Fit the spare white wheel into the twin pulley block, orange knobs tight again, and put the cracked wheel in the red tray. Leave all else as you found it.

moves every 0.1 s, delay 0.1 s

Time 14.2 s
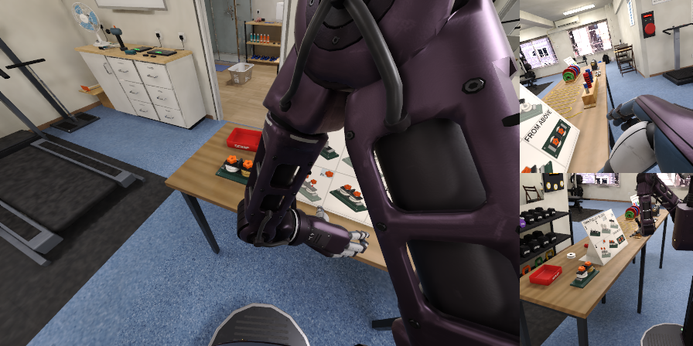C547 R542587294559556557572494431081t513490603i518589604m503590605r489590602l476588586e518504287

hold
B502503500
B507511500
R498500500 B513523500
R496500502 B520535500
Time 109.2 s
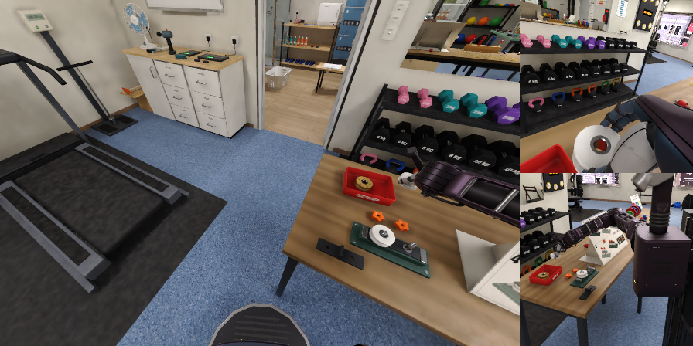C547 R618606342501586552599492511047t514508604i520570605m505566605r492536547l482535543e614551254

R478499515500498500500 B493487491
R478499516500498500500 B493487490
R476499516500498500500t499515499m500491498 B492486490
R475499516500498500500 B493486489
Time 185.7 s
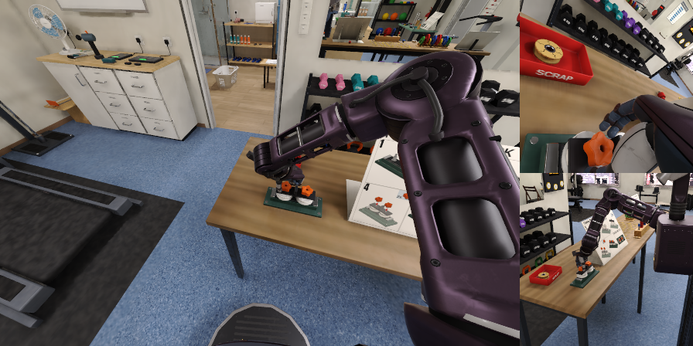C547 R520611340500600500579500561043t512511604i520566605m505567605r492534553l482533547e550526303

R499489499l500500501
R499481499501501500500r500500501l500500501
R499476499503501501500l500500501
R499471498505500502500t500491500i500510500m500510500l500500501
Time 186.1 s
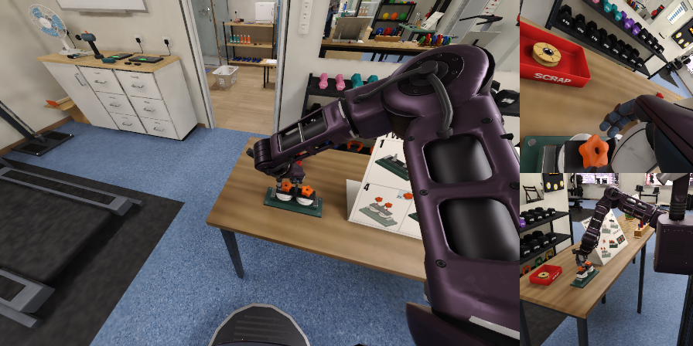C547 R520606340499600501580500561043t512511604i520566605m505567605r492534555l482533548e551522301

R500465498510500505500l500500502
R501461497514501507500e511467478
R504461496515501508500t500497500e510465475
R509465493516501508500e517471475
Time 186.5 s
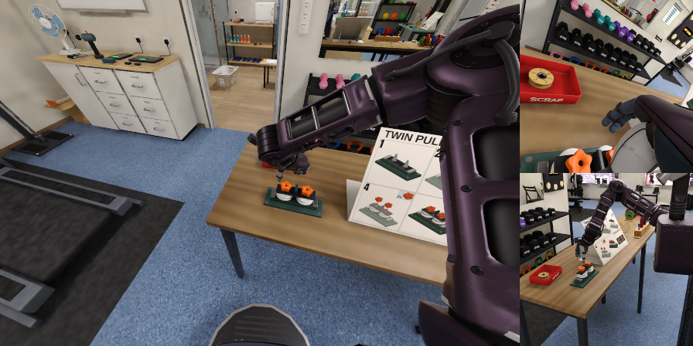C547 R521592340492598515580497560061t512503604i520576605m505576605r492533555l482533550e556510293

R518475490516501509500e530484477
R527486487516501509500
R533495484515501508500
R531500484513501507500
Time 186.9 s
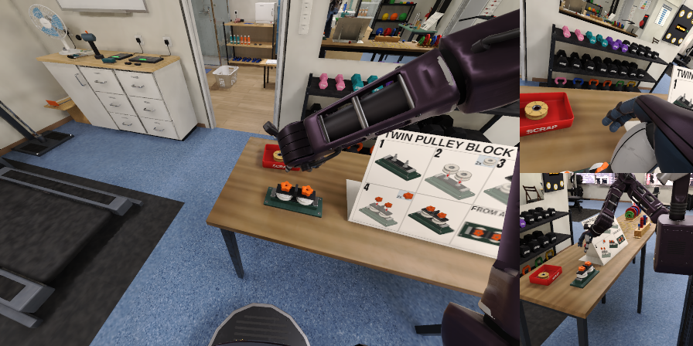C547 R529583336480591537581494558062t512502604i520576605m505577605r492533555l482533550e570506284

R523503487510500506500
R514502491507500504500
R506501496
hold
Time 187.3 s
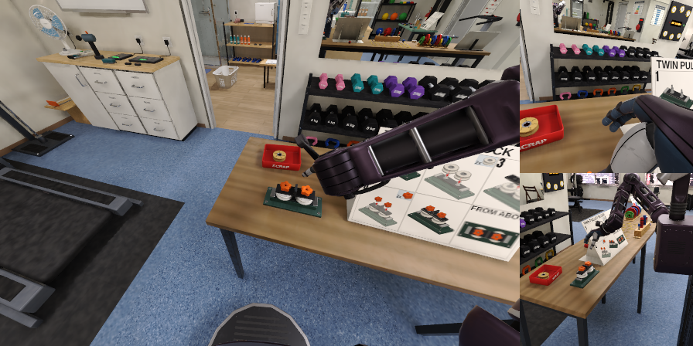C547 R537583332474584548582493557062t512502604i520576605m505577605r492533555l482533550e580510281

hold
hold
hold
hold
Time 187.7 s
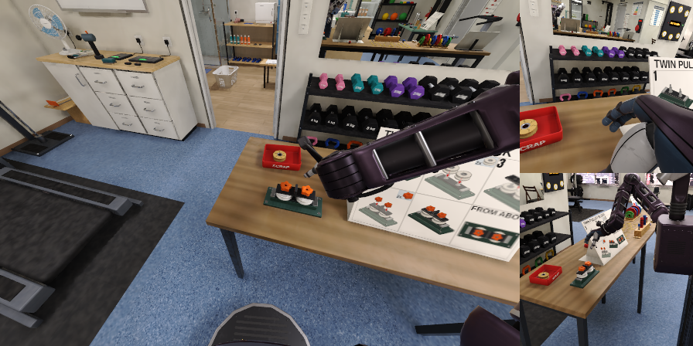C547 R538584332474584548582493557062t512502604i520576605m505577605r492533555l482533550e580510281

hold
hold
hold
R499500499
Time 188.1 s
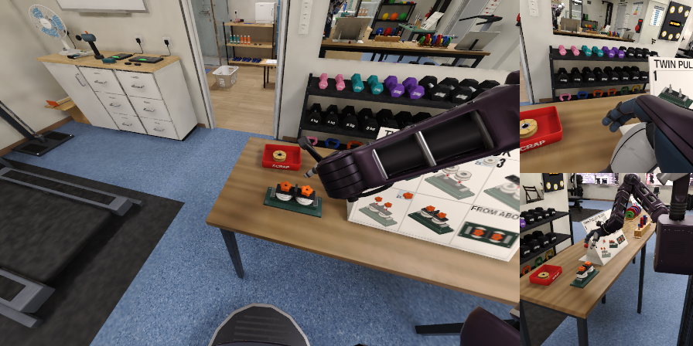C547 R538584332474584548582493557062t512502604i520576605m505577605r492533555l482533550e580510281

hold
hold
hold
hold
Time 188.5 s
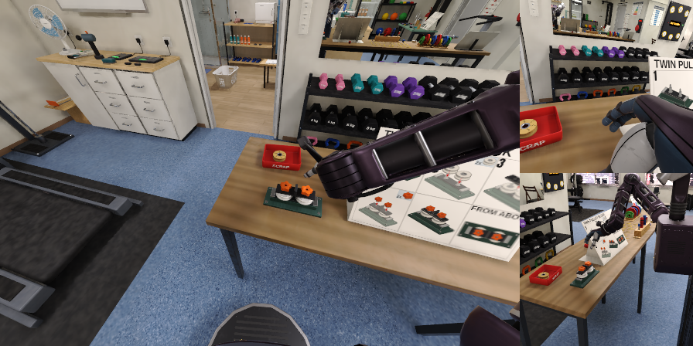C547 R538584332474584548582493557062t512502604i520576605m505577605r492533555l482533550e580510281

done
